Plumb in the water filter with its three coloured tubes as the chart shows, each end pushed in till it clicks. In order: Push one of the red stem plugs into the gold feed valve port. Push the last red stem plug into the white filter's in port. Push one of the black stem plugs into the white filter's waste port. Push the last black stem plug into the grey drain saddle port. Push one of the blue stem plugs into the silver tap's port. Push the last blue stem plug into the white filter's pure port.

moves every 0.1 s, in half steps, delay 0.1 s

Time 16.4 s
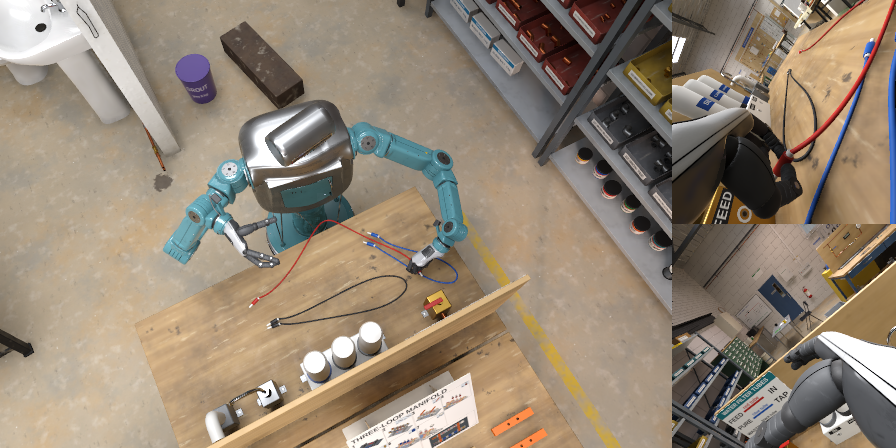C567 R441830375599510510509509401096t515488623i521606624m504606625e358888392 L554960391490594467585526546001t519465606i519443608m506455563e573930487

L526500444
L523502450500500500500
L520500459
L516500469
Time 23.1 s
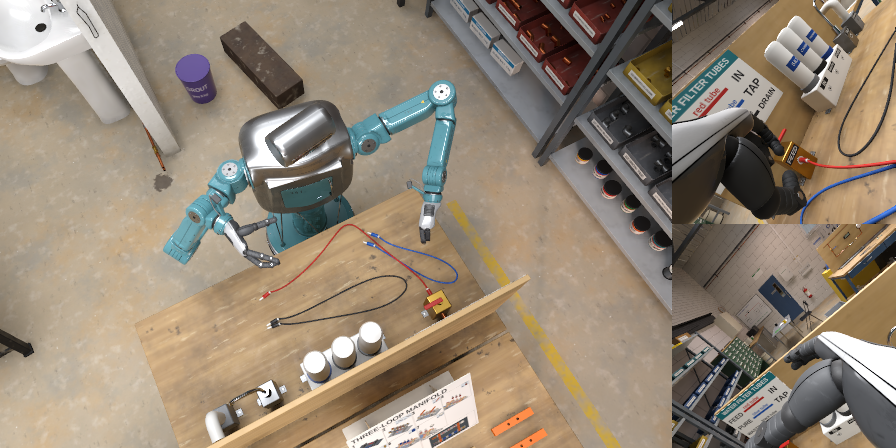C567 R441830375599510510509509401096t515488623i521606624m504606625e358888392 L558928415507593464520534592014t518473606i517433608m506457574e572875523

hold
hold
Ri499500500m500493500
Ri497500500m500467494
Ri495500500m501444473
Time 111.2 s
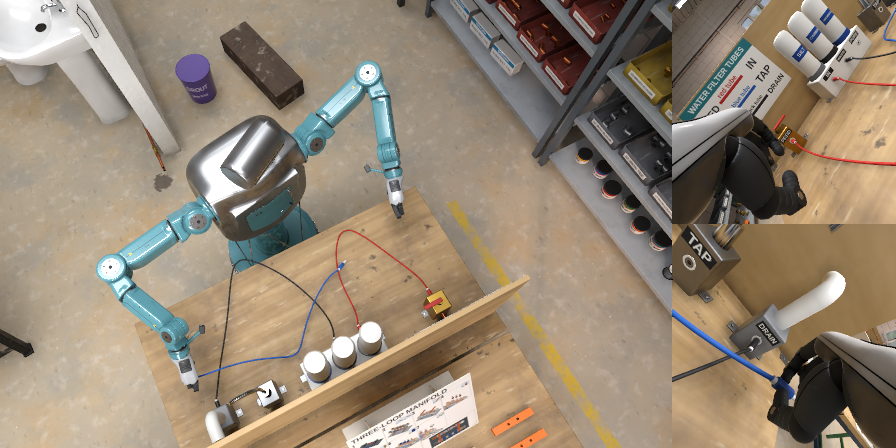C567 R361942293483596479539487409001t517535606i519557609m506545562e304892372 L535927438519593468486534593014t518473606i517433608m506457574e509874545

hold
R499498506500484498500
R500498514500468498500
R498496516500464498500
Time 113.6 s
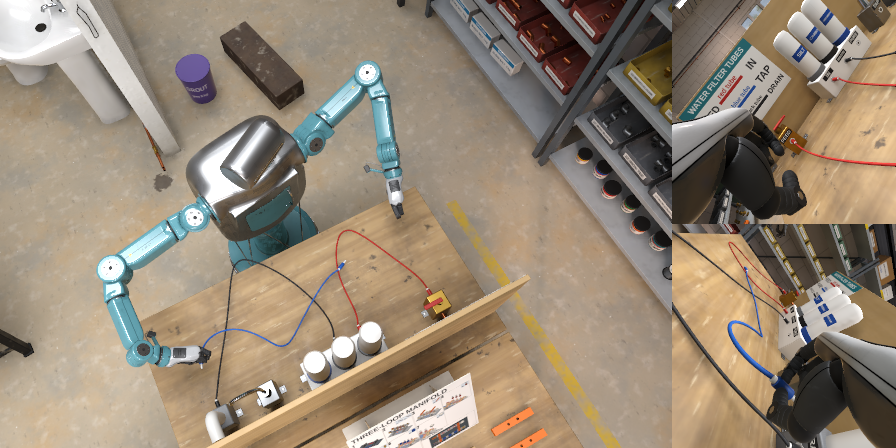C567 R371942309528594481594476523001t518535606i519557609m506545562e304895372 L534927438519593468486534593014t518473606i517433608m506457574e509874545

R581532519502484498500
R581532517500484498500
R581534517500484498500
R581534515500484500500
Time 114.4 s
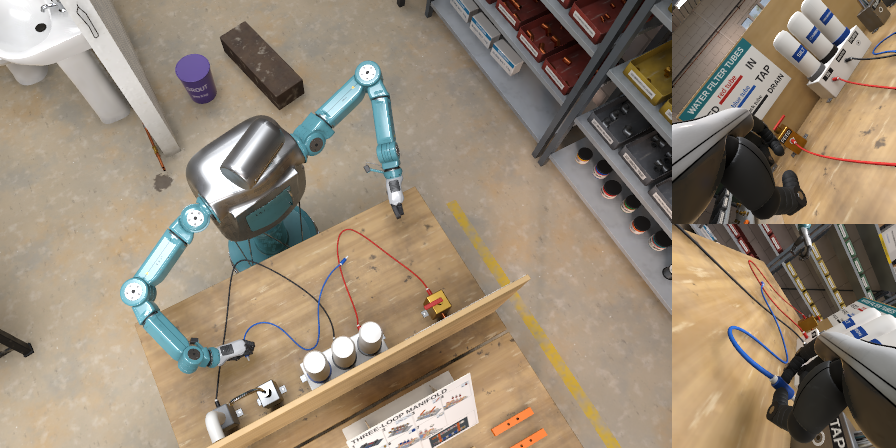C567 R406957317533594491585474545001t518535606i519557609m506545562e322908358 L534927438519593469486534593014t518473606i517433608m506457574e509874545

R517506504500496500500
hold
hold
hold
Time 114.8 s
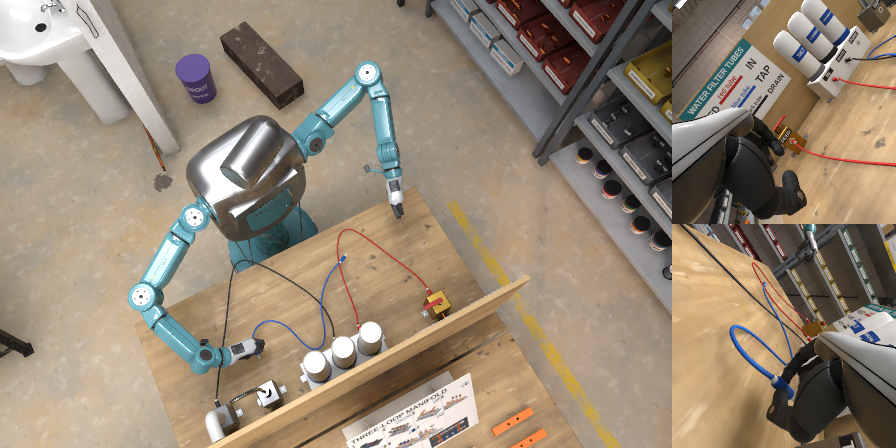C567 R411959319534594492583474549001t518535606i519557609m506545562e326909355 L534927438519593468486534593014t518473606i517433608m506457574e509874545

hold
hold
R503502475500502500500
R507506451
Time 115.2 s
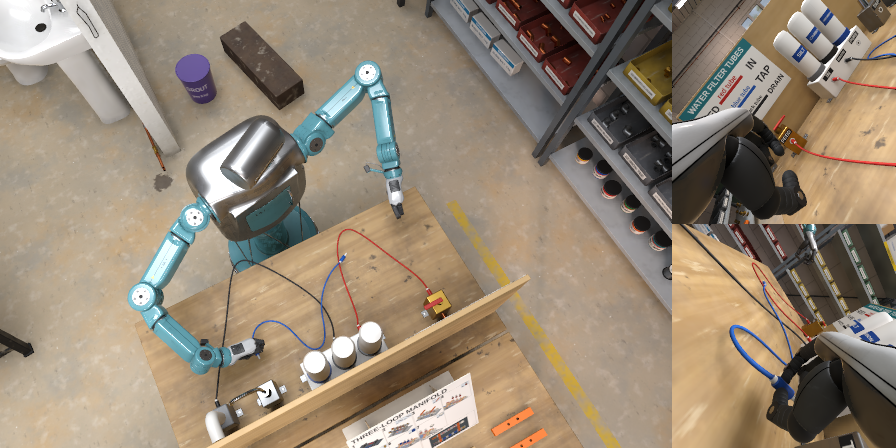C567 R411959318534594492583474549001t518535606i519557609m506545562e326909355 L534927438519593468486534593014t518473606i517433608m506457574e509874545

R510506440498502500500
R508506442498504500500
R509504450
R512504456
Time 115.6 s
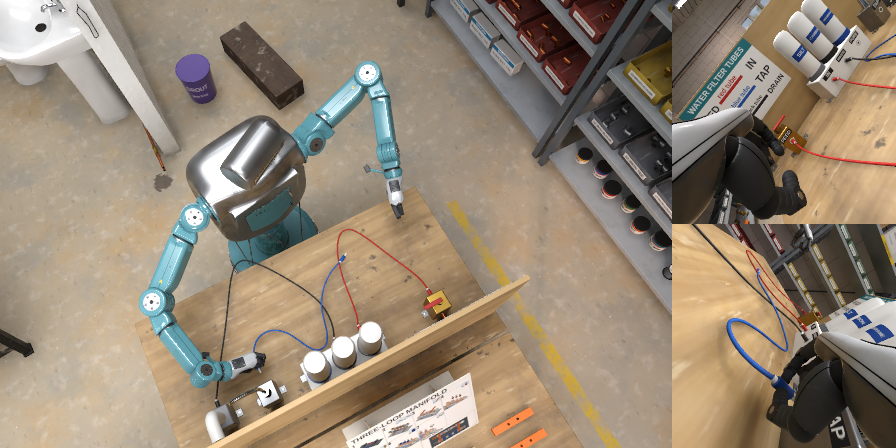C567 R413960306534594491584474547001t518535606i519557609m506545562e335912352 L534927438519593468486534593014t518473606i517433608m506457574e509874545

R515502464
R514500472
R508500485
R503500494
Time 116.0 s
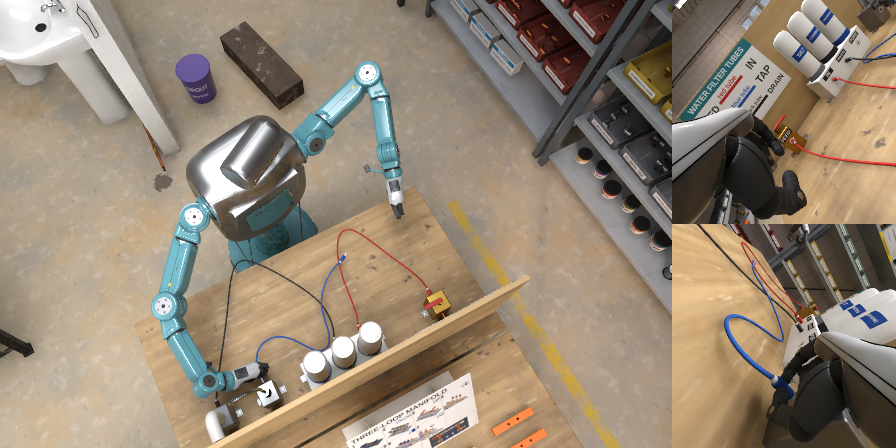C567 R416961299534594491584474547001t518535606i519557609m506545562e345913349 L534927438519593468486534593014t518473606i517433608m506457574e509874545

hold
hold
R502502500
R505502495
R507502493
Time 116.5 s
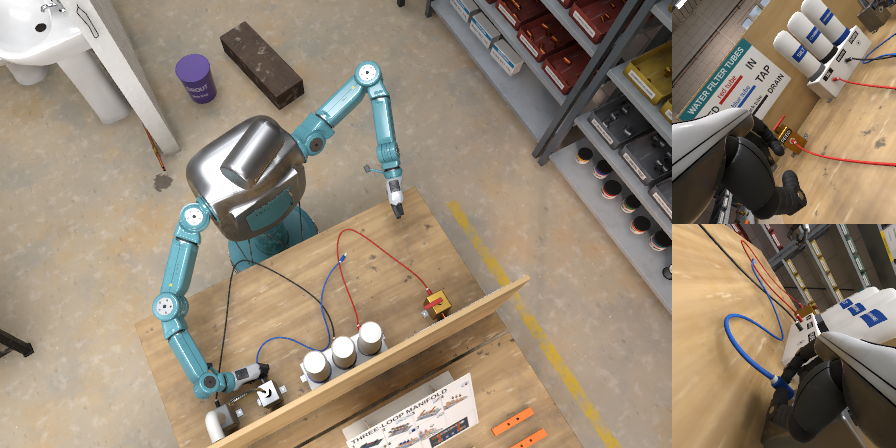C567 R416961298533594491585475547001t518535606i519557609m506545562e346913348 L534927438519593468486534593014t518473606i517433608m506457574e509874545

R507502493
R507502493
R507500491500500498500
R505496493497502496500
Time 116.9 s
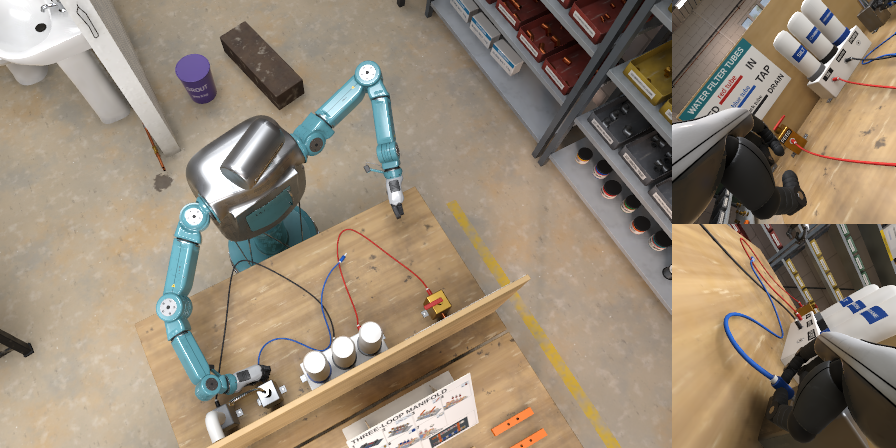C567 R418961297533594491585474547001t518535606i519557609m506545562e349914348 L534927438519593468486534593014t518473606i517433608m506457574e509874545

R505494493494502497500
R503494494
hold
hold
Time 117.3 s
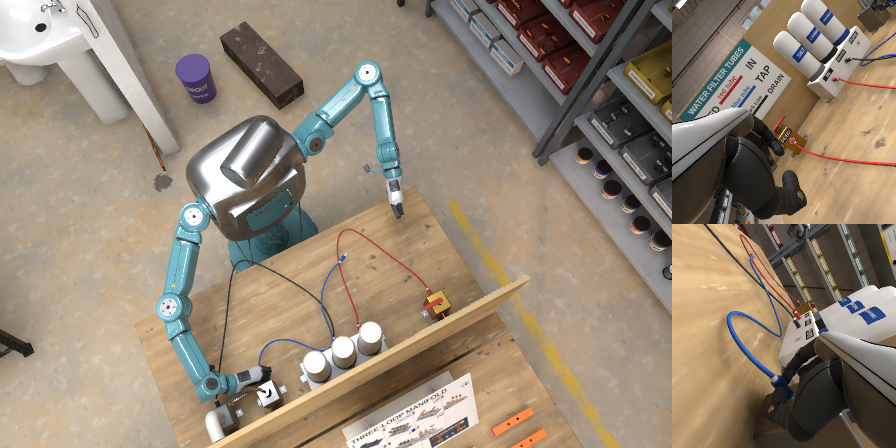C567 R418961296535593488584474547001t519535606i519557609m506545562e349914348 L534927438519593468486534593014t518473606i517433608m506457574e509874545

hold
hold
hold
hold
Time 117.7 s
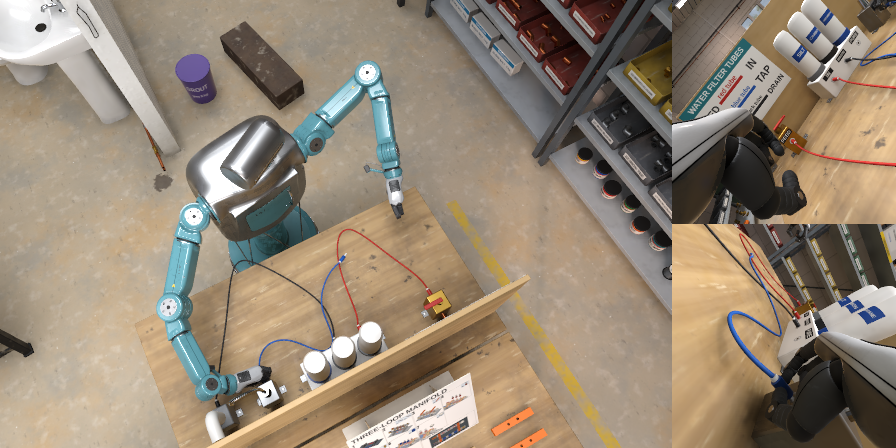C567 R418961296535593488584474547001t519535606i519557609m506545562e349914348 L534927438519593468486534593014t518473606i517433608m506457574e509874545

R501498496491496493500
R503498494482490488500t501516492i503483488
R503498492482490488500t501517491i503483487
R504498487487494492500
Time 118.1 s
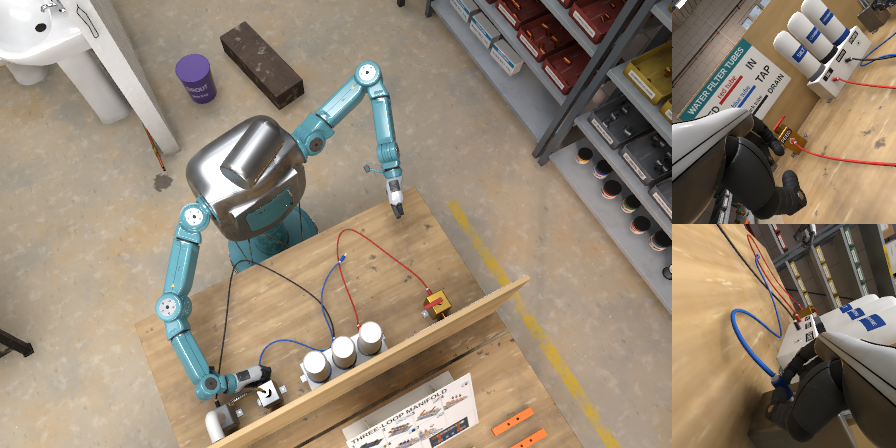C567 R419961295540590483581474553001t520535606i519557608m506545562e348915348 L534927438519593468486534593014t518473606i517433608m506457574e509874545

R504498483t500517491
R505498479
R505498477
R505498477i504482489
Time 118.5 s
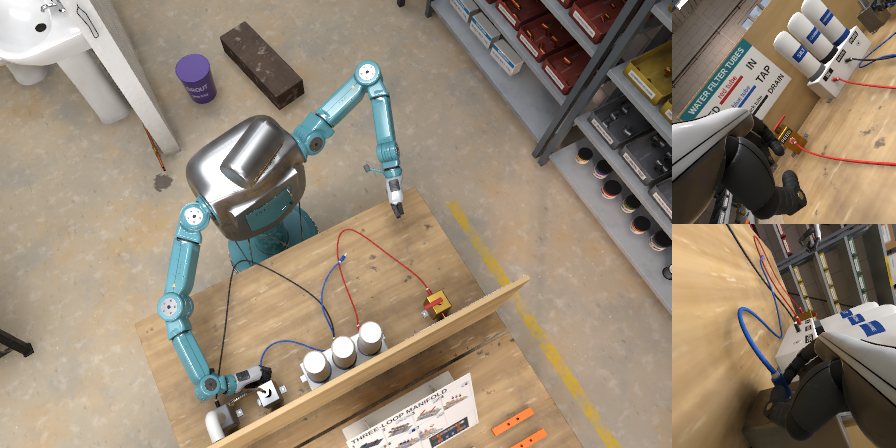C567 R420961294542589481579474556001t522535606i518557608m506545562e350915348 L534927439519593468486535593014t518473606i517433608m506457574e509874545

R505500479
R502500484
hold
hold
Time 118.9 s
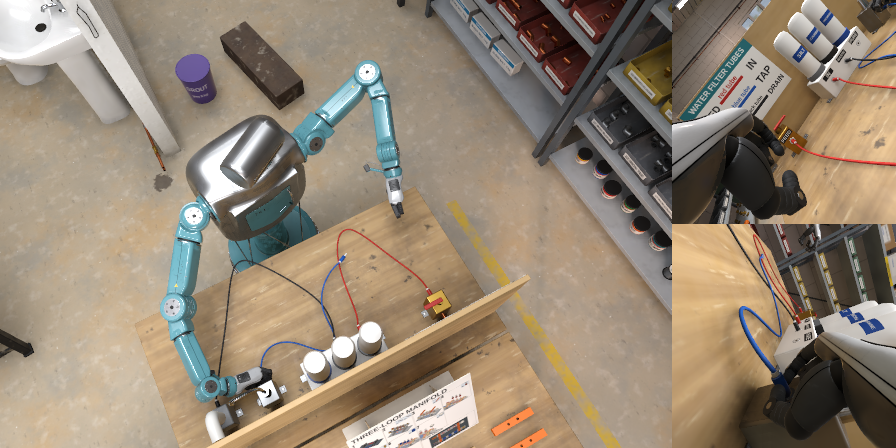C567 R420960293543588481579474556000t522536606i518558608m506545562e352915348 L534927439519593468486535593014t518473606i517433608m506457574e509874545

R499500494
R498500502e478494503
R497500506t498515491i504483489
R497500508
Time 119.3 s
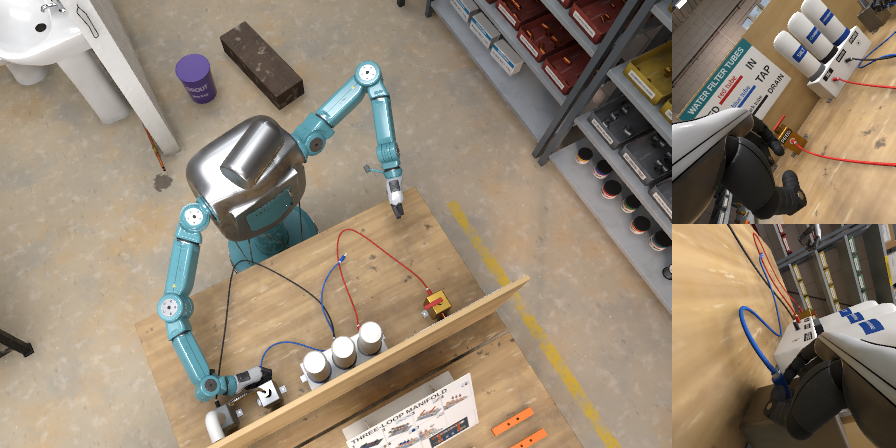C567 R420960294543588480579475556001t521535606i518557609m506545562e350915348 L534927438519593468486534593014t518473606i517433608m506457574e509874545

R497500506
hold
hold
R499500504t500508496i502491496
R498500502t501500500i500499500
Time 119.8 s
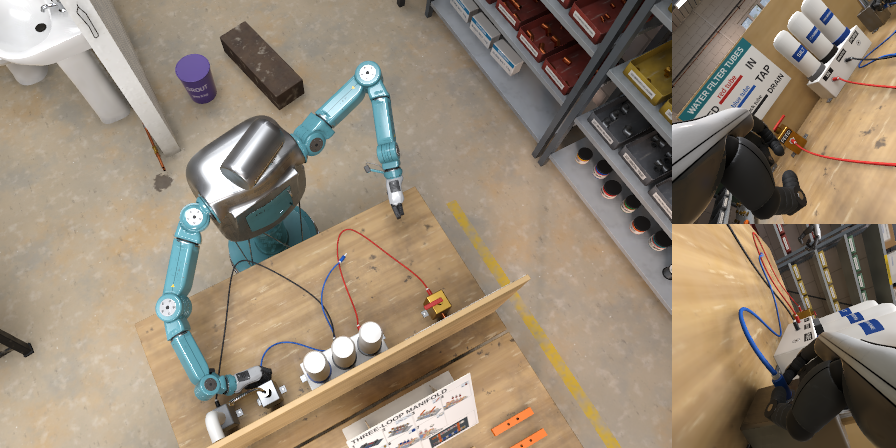C567 R420960294542588480579474555001t520535606i518557609m506545562e348914348 L535928438519593468486534593014t518473606i517433608m506457574e509874545

R500500500t500499500i500501500
R500498500t500498500i500502500
R497482506t500498500i500502499
R492462513t500497500i500502499
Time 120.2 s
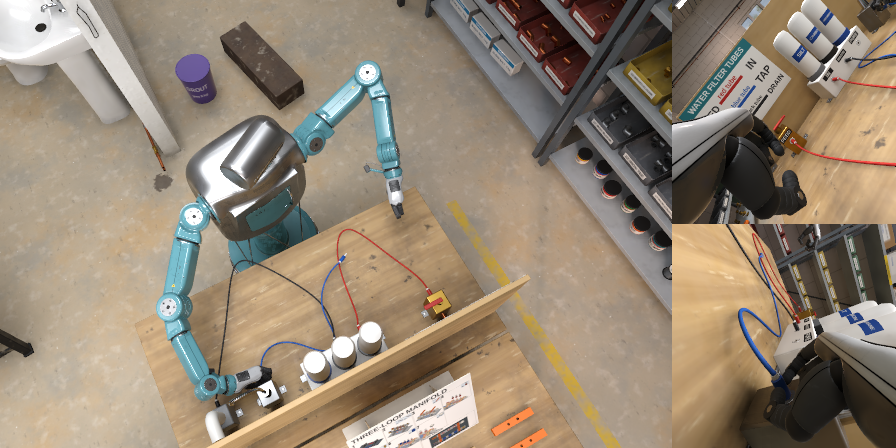C567 R420960294542588480579474555004t521533607i518559609m506545562e349914348 L534927438519593468486534593014t518473606i517433608m506457574e509874545

R489450520t498492500i499508499m500499504
R487452524502504500500t498495500m500499506
R486458530506516499500t497497500m500501507
R485460536510528501500m500500506
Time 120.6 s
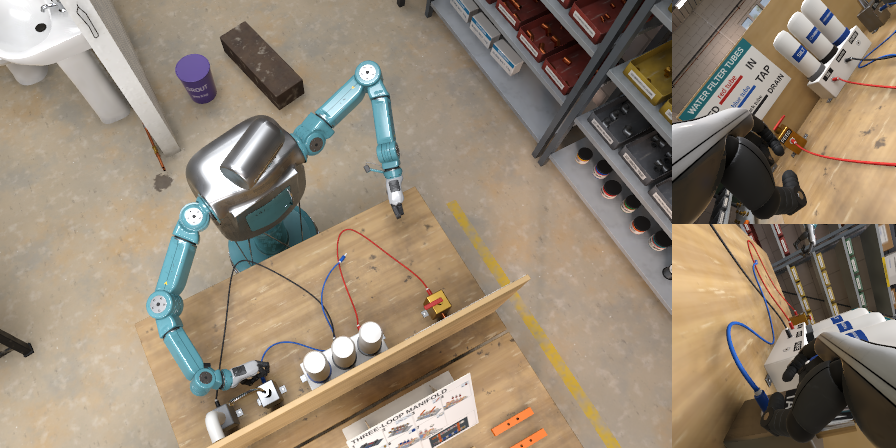C567 R418951298542588480580474554013t519527607i518566608m506544566e341911349 L534927438519593468486534593014t518473606i517433608m506457574e509874545

R480460547510532501500m500500506
R479460553510532501500m500499504
R481466551512532498500
R484472543512532496500m500500501
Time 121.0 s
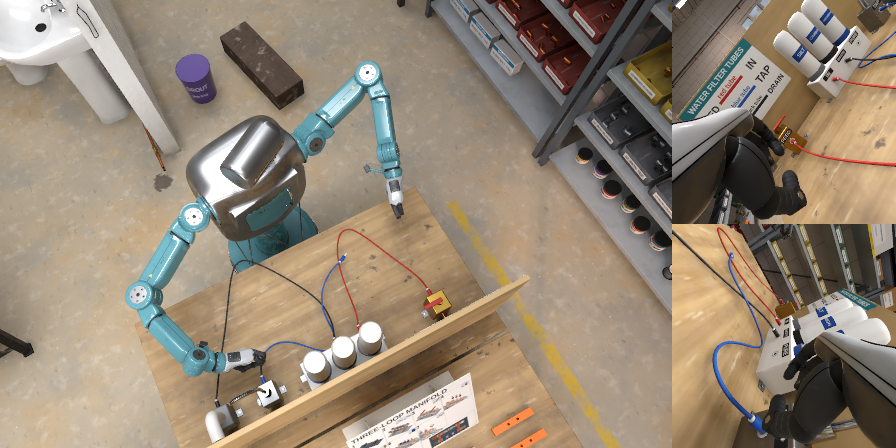C567 R413942307536590477590472533014t517527607i517568608m506544573e324905356 L534927438519593468486534593014t518473606i517433608m506457574e509874545

R485476538512532496500
R485476540512534496500
R484474543512534496500
R482474545512532496500
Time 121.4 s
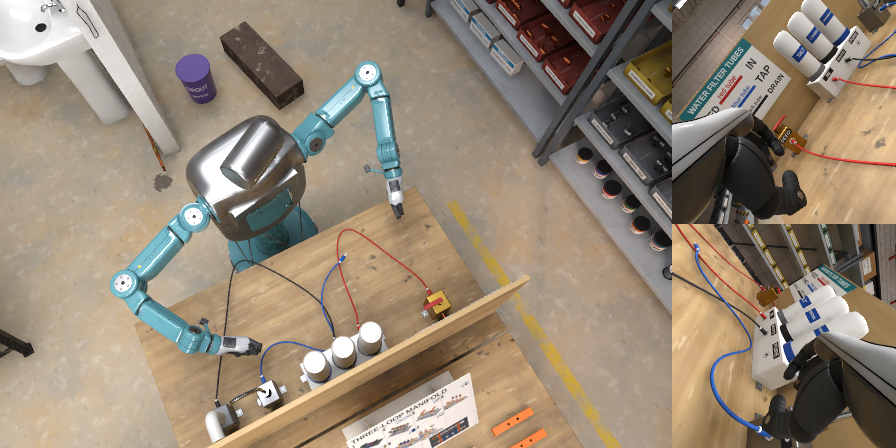C567 R410937316532591475595468508014t517527607i517568608m506544574e313900363 L534927438519593468486534593014t518473606i517433608m506457574e509874545

R484472545512532496500
R484472545511532494500
R482472545511534494500
R483474541510532497500e474490530
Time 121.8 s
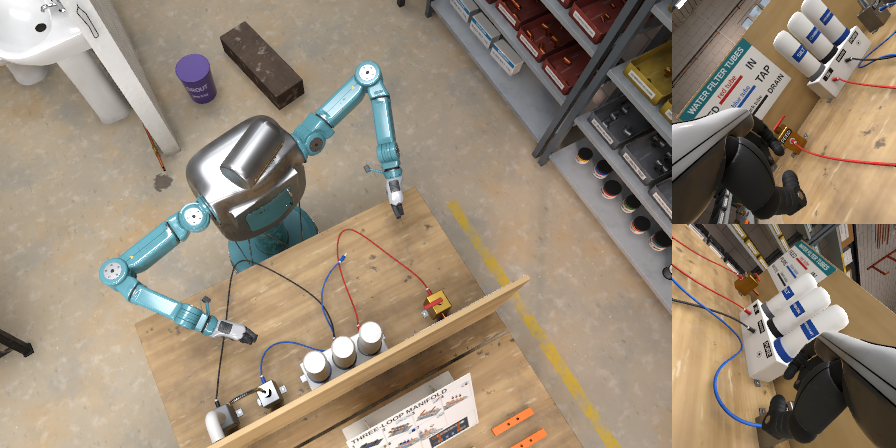C567 R406931325529592475592466482014t517527607i517568608m506544574e305896371 L534927438519593468486534593014t518473606i517433608m506457574e509874545

R491484525506520499500e490500514
R497494508
hold
hold
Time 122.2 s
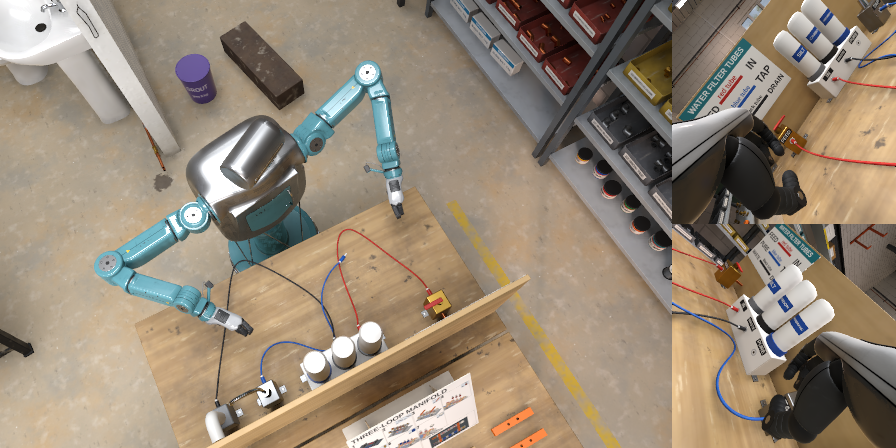C567 R404927331527593474588466467014t517527607i517568608m506544574e302894375 L534927438519593468486534593014t518473606i517433608m506457574e509874545

hold
B499495500
B497484500
B495473500
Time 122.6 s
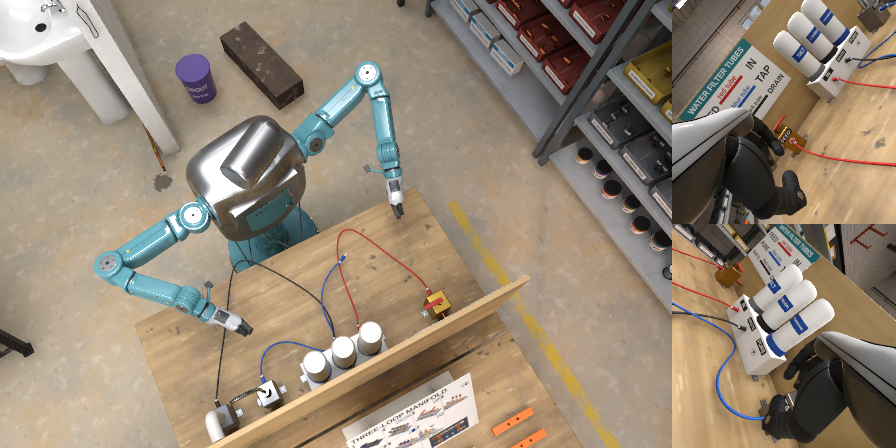C567 R403927331526593475588466467014t517527607i517568608m506544574e301894375 L534928438519593468486534593014t518473606i517433608m506457574e509874544

B493462500
B491454499
B489447499
B488441500
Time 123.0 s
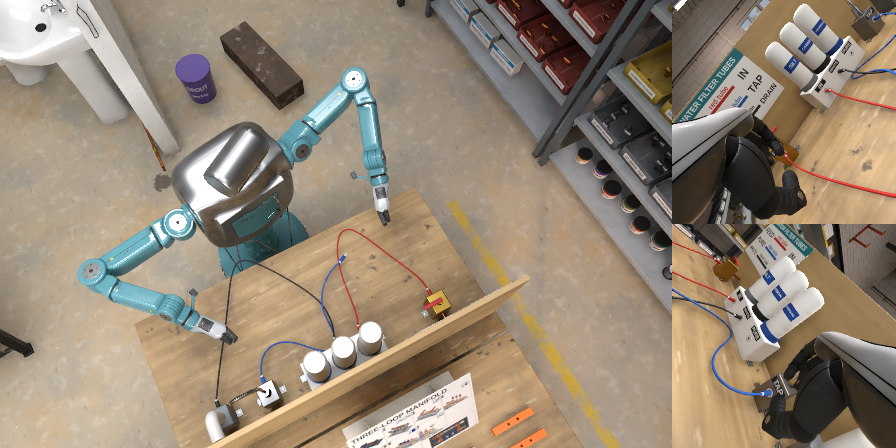C567 R389927323526593475588466467014t517527607i517568608m506544574e287894368 L520928430519593468486534593014t518473606i517433608m506457574e495874537

B488438500
B488437500
B488438500
B489440499
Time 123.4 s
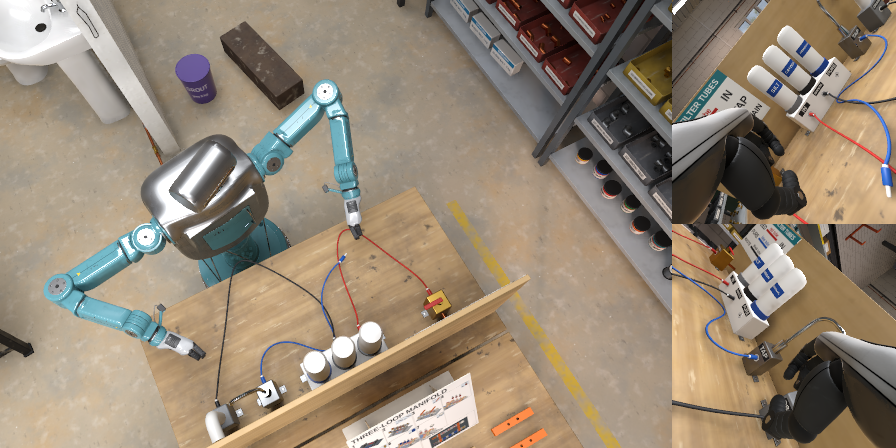C567 R364927310527593475588466467014t517527607i517568608m506544574e262894355 L495927417519593468486534593014t518473606i517433608m506457574e470874524

B489445499
B490451500
B492460500
B494469500
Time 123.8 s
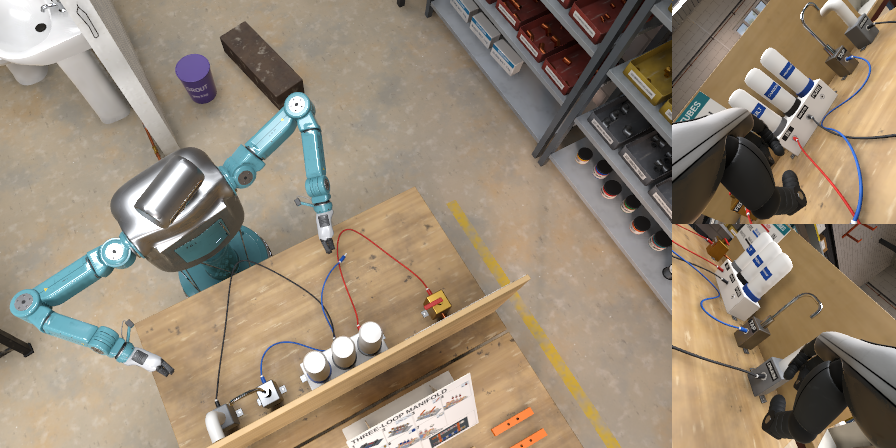C567 R341927298527593475588466467014t517527607i517568608m506544574e240894343 L472927405519593468486534593014t518473606i517433608m506457574e448874512

B496479500
B498490500
hold
R504500501500500500500
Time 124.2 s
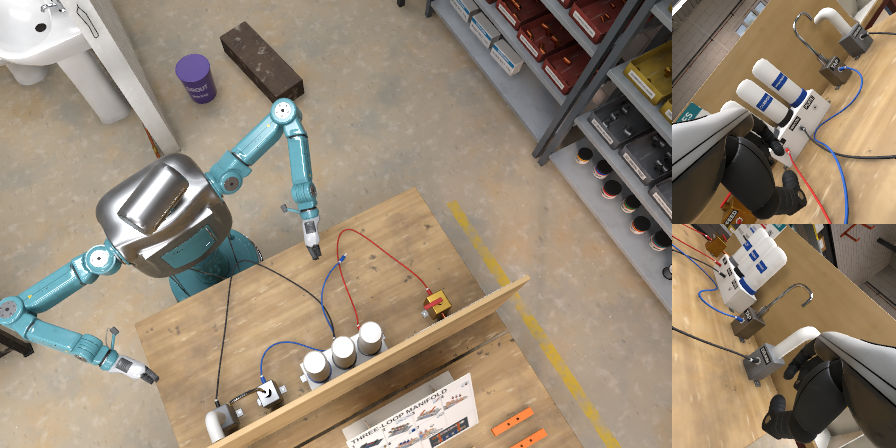C567 R332927294527593475588466467014t517527607i517568608m506544574e230894338 L463927400519593468486534593014t518473606i517433608m506457574e439874507

hold
hold
hold
hold
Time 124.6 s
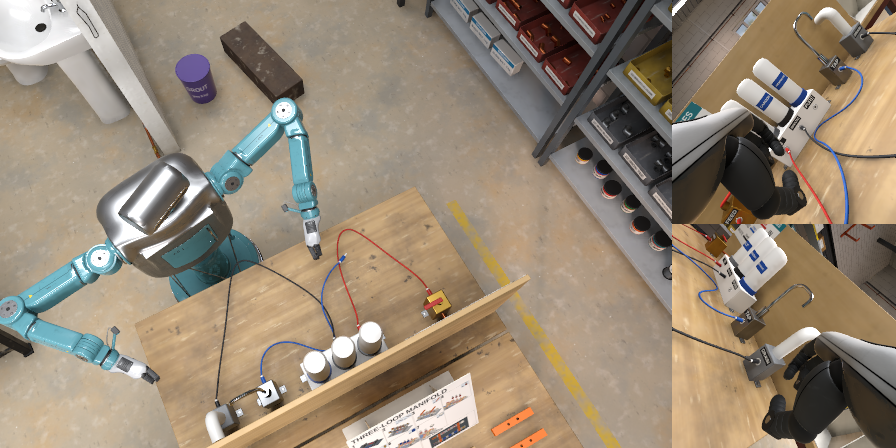C567 R333927294527593475588466467014t517527607i517568608m506544574e231894338 L464927400519593468486534593014t518473606i517433608m506457574e439874507

L509534505502488500500e511534505
L515566508502476500500e519564503
L521578509502470498500
L524578511504466497500
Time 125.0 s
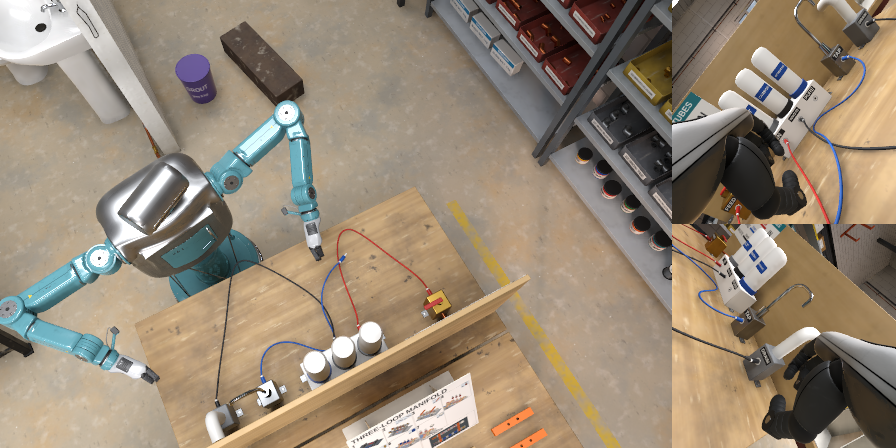C567 R333928294527593475588466467014t517527607i517568608m506544574e231894338 L465934402521593471478533592014t518473606i517433608m506457574e441881508

L526570511504464497500
L526552511504462497500
L526532511504462497500
L524516511504462497500
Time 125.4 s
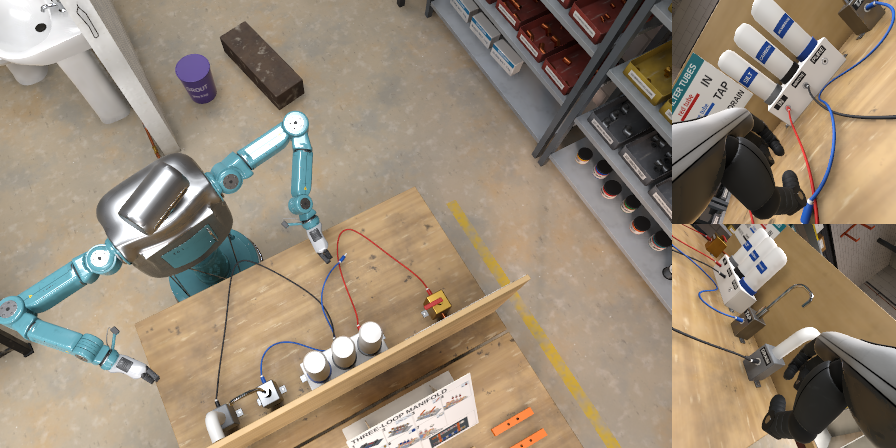C567 R333927294527593475588466467014t517527607i517568608m506544574e231895338 L471949404529594480456532584014t518473606i517433608m506457574e445892505

L524506511504460499500
L526504511504460499500
L526506513504462499500
L526508513504462499500
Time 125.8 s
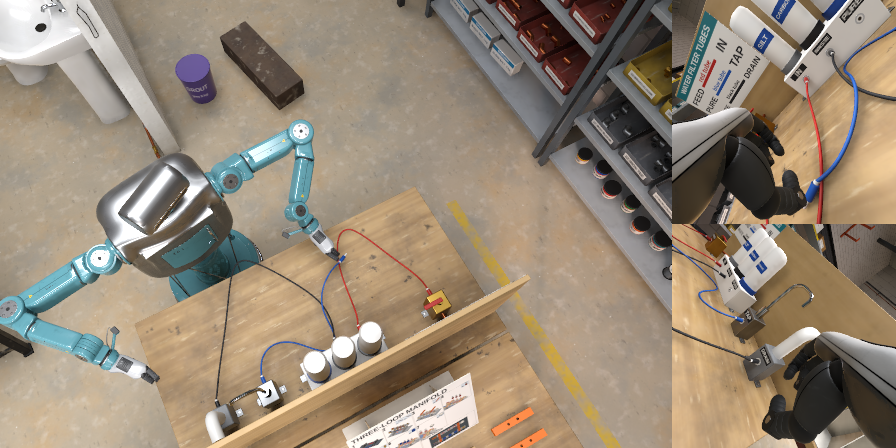C567 R333927294527593475588466467014t517527607i517568608m506544574e231895338 L476951407533594491433530568014t518473606i517433608m506457574e449900500

L526512513506462499500
L526516511506462501500
L523514509504468501500
L513508504502482500500
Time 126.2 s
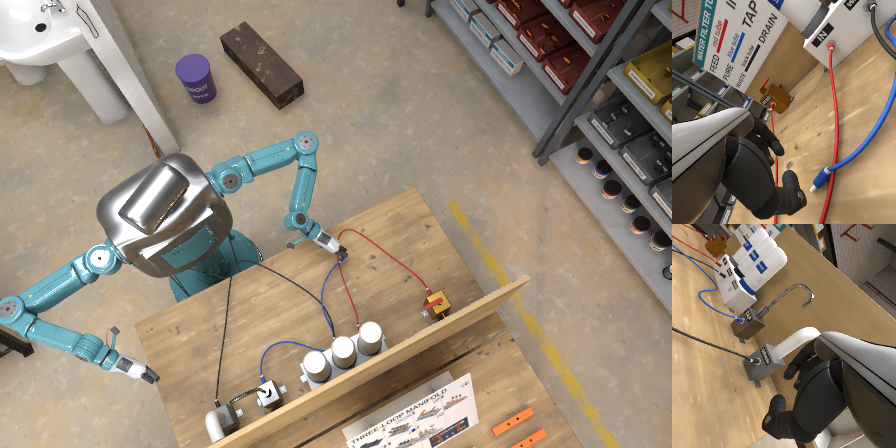C567 R333927294527593475588466467014t517527607i517568608m506544574e231895338 L482954410533594504417528548014t518473606i517433608m506457574e452909493

L502502502
hold
hold
L510516488500516500500
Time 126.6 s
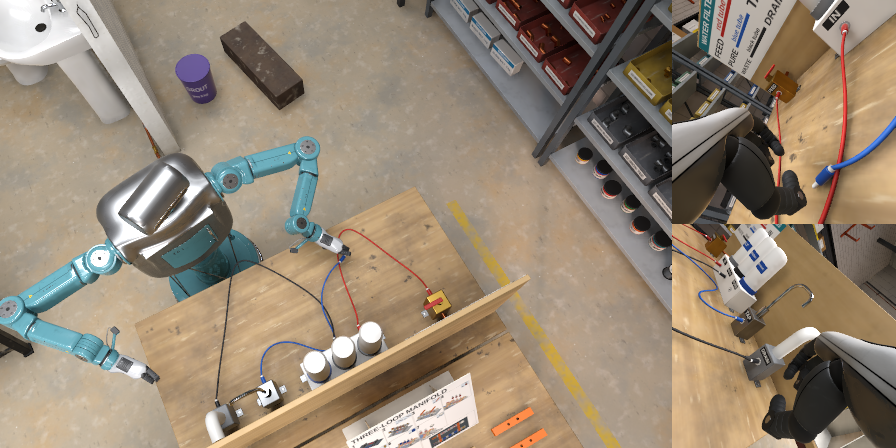C567 R333927294527593475588466467014t517527607i517568608m506544574e231895338 L484955411533594507413527541014t518473606i517433608m506457574e452911491

L521530479502528502500
L518532481505524509500
L510524488509514519500
L507516493512506527500
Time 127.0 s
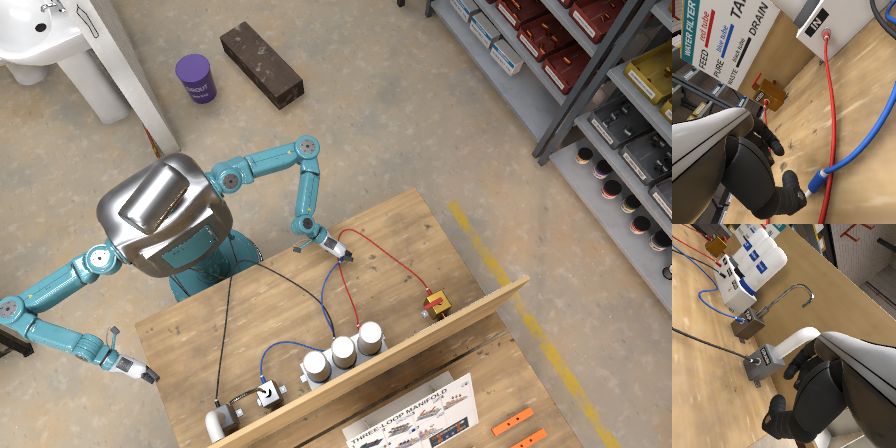C567 R333927294527593475588466467014t517527607i517568608m506544574e231895338 L487960408531595505419524553014t518473606i517433608m506457574e452911492

L506514497514502530500
L502514498517502532500
L502514498517500532500
L502514498517500532500
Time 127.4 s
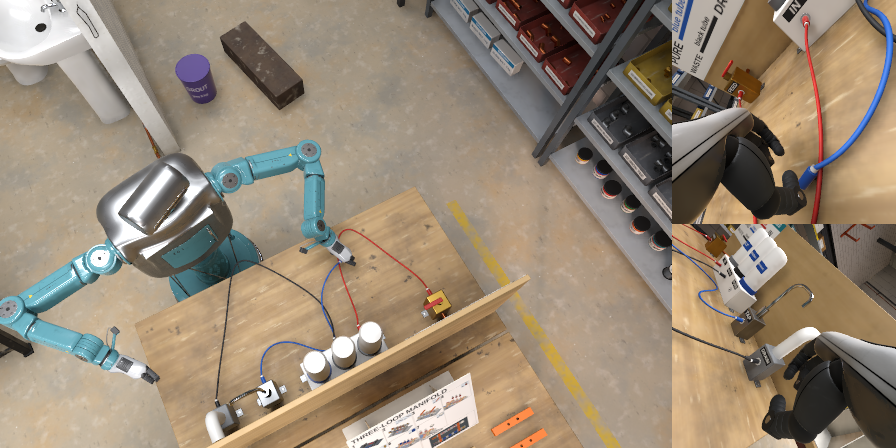C567 R333927294527593475588466467014t517527607i517568608m506544574e231895338 L487963407511598514418500557014t518473606i517433608m506457574e454913487

L502516500514500530500
L500520500512500525500
L500522500508500517500
L500526500e502504488
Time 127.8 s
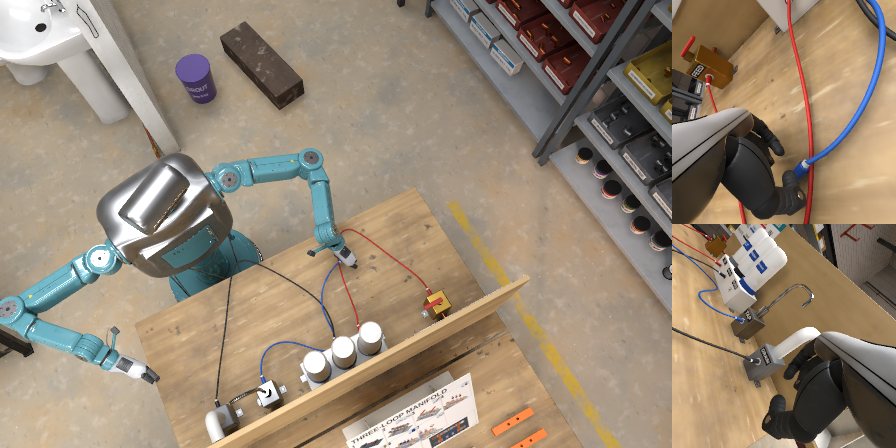C567 R333927294527593475588466467014t517527607i517568608m506544574e231895338 L486967407489596525421477556014t518473606i517433608m506457574e455916480

L500526500t500498501i500502500
L506516501495504493500t500498500i501503499
L514508502488506484500t500495499i501505498m500500498
L517504504485508480500t500493497i501507497m500500497
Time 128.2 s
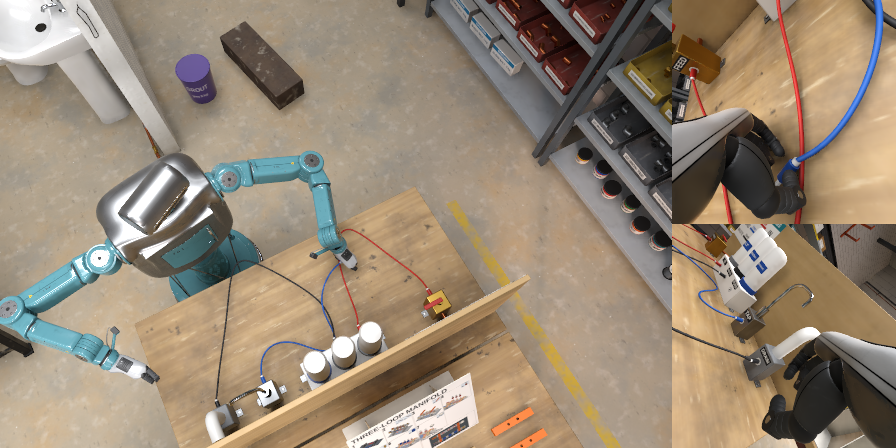C567 R333927294527593475588466467014t517527607i517568608m506544574e231894338 L487972407488596526422475557012t518472606i518435608m506457574e455917480

L516500502483508480500t500494498i500505498m500500497
L516500500483508480500t500502501i500497502m500500502
L516500502485508480500i499495502m500500502
L517502504485508482500m500500502
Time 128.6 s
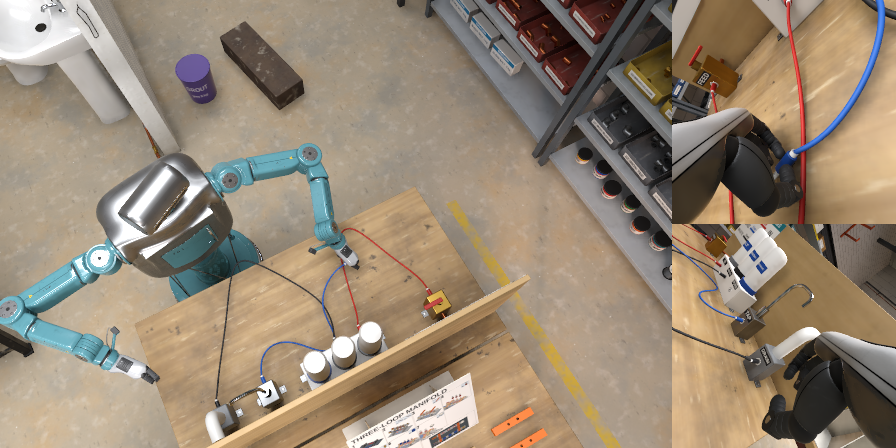C567 R333927294527593475588466467014t517527607i517568608m506544574e231894338 L491972407503599514423494563004t518467605i518439606m506457571e454915487

L516502502486508484500m500500501
L510502501490506489500
hold
L500500500
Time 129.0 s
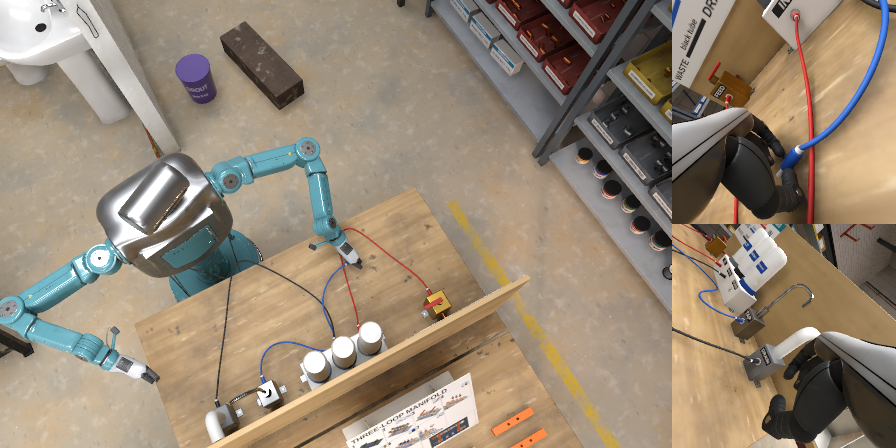C567 R333927294527593475588466467014t517527607i517568608m506544574e231894338 L494972407515599505426508567010t518471606i518435607m506457574e452912491

Lt500497500i500502500
Lt500495500i501505500
hold
Li501505500
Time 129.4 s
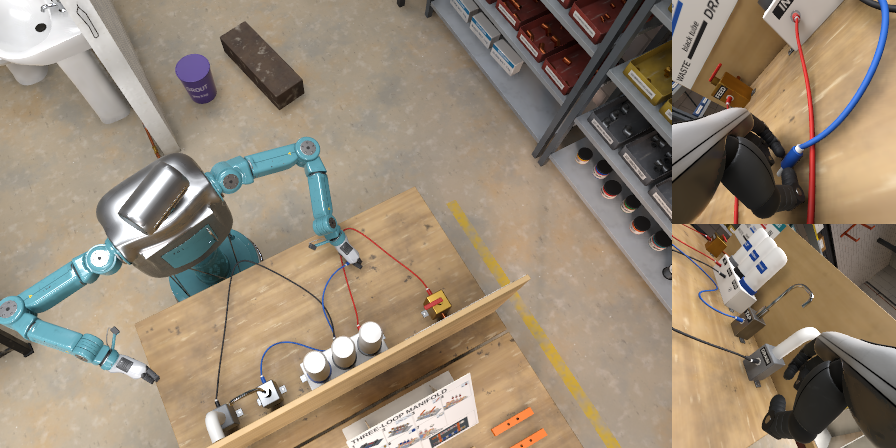C567 R333927294527593475588466467014t517527607i517568608m506544574e231894338 L494972407516599504426509567007t518469606i518437608m506457574e452912491

Lt500498500i500505500
Lt500501500i500505500
Lt500500499i500502499
Lt501496497i501504497m500500497
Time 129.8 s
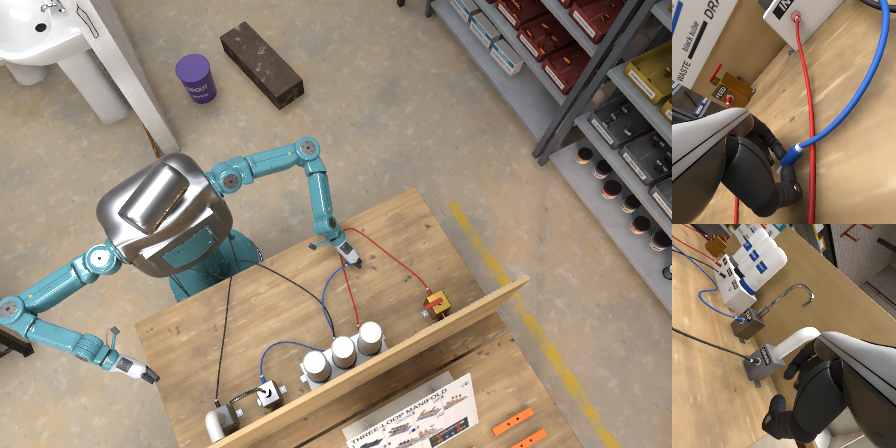C567 R333927294527593475588466467014t517527607i517568608m506544574e231894338 L494972407516599504426509567003t518467607i518442608m506457574e452912491

Lt501492496i501505496
Lm500500497
Lt500492497i501508497m500500497
Lm500500497
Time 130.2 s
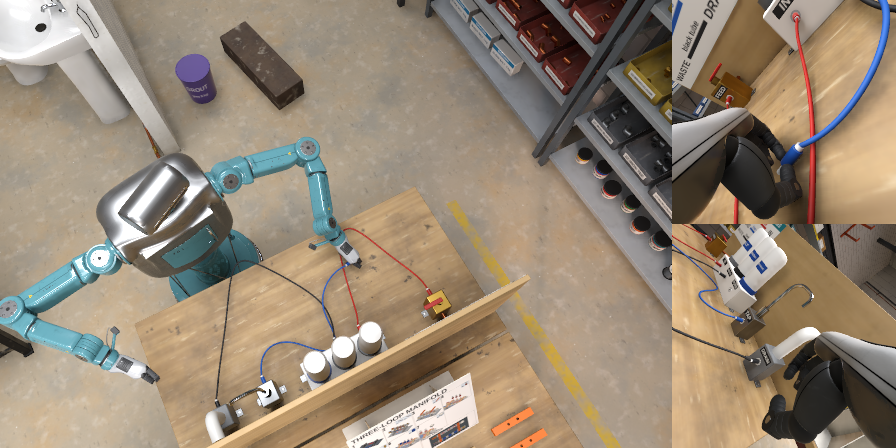C567 R333927294527593475588466467014t517527607i517568608m506544574e231894338 L494972407516599504426509567001t518466605i518442607m507457571e452912491

Lm500500497
Lm500500497
Lt500494497i501506497
Lt500498499i500502499m500500501
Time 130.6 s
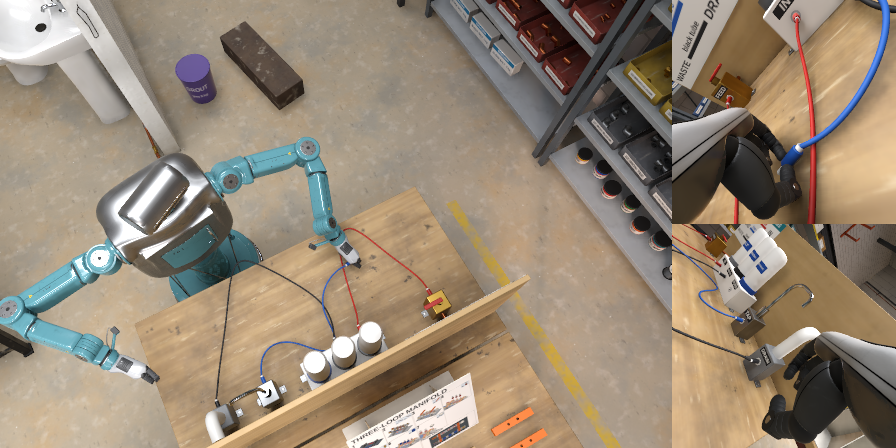C567 R333927294527593475588466467014t517527607i517568608m506544574e231894338 L494972407516599504426509567001t518466606i518443608m507457567e452912491

Lt500501500i500499500
Lt500502500i500499500
Lt500503500i500498500
Lt500503500i500498500
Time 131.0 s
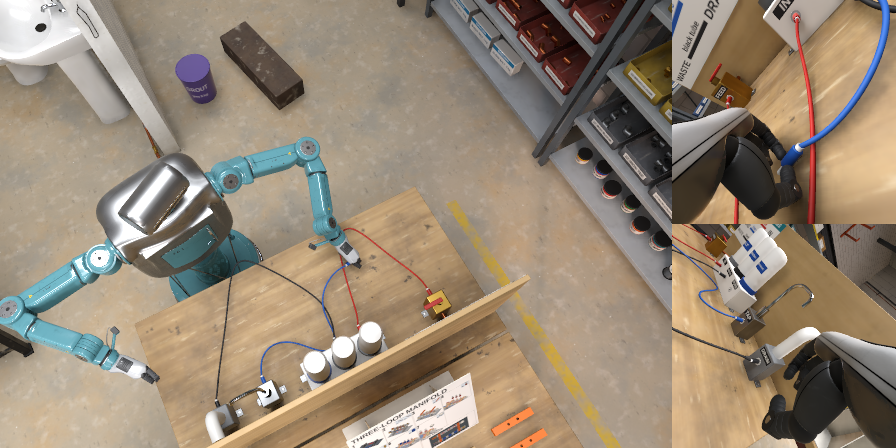C567 R333927294527593475588466467014t517527607i517568608m506544574e231894338 L494972407516599504426509567003t518467606i518441608m507457568e452912491

Lt500504501i499496500
Lt500503500
Lm500500501
Li500498500
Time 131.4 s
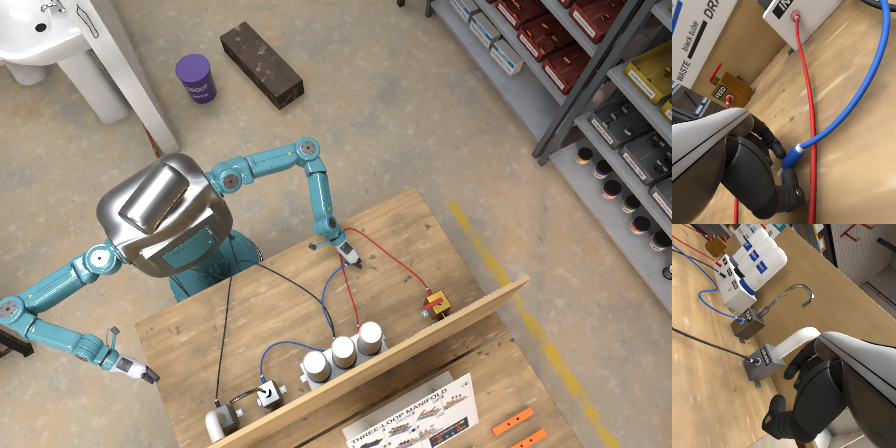C567 R333927294527593475588466467014t517527607i517568608m506544574e231894338 L494972407516599505426508567009t518471606i518438608m507457568e452912491

hold
L495500495t500499500
L491502491
L488504488
